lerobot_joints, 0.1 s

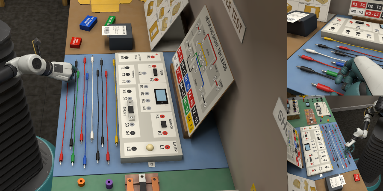R joints -48 15 129 -16 -35 80, 252 -275 28, 39 36 -85, 71 -70 3, 7, tips 17 31 106, 18 63 108, 7 43 74, -10 40 66, -21 39 60. Torso joints 462. Base. Camera -528 -1319 1131, 57 44 -69, 64 -77 3
{"j1.pos": -48.4, "j2.pos": 15.3, "j3.pos": 128.7, "j4.pos": -16.4, "j5.pos": -35.5, "j6.pos": 80.5, "grip.pos": 8, "thumb_x.pos": 17.1, "thumb_y.pos": 30.7, "thumb_z.pos": 106.3, "index_x.pos": 17.8, "index_y.pos": 62.9, "index_z.pos": 107.5, "middle_x.pos": 6.6, "middle_y.pos": 43.4, "middle_z.pos": 74.1, "ring_x.pos": -10.1, "ring_y.pos": 40.4, "ring_z.pos": 66.0, "little_x.pos": -20.9, "little_y.pos": 39.1, "little_z.pos": 59.8, "t1.pos": 462.3, "forward.pos": 0.0, "left.pos": 0.0, "turn_left.pos": 0.0}

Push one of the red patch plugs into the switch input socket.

{"j1.pos": -45.8, "j2.pos": 13.8, "j3.pos": 127.2, "j4.pos": -13.8, "j5.pos": -35.7, "j6.pos": 76.8, "grip.pos": 8, "thumb_x.pos": 17.1, "thumb_y.pos": 30.6, "thumb_z.pos": 106.3, "index_x.pos": 17.5, "index_y.pos": 63.0, "index_z.pos": 107.5, "middle_x.pos": 6.5, "middle_y.pos": 43.4, "middle_z.pos": 74.3, "ring_x.pos": -10.2, "ring_y.pos": 40.7, "ring_z.pos": 66.0, "little_x.pos": -20.5, "little_y.pos": 39.1, "little_z.pos": 59.9, "t1.pos": 462.3, "forward.pos": 0.0, "left.pos": 0.0, "turn_left.pos": 0.0}
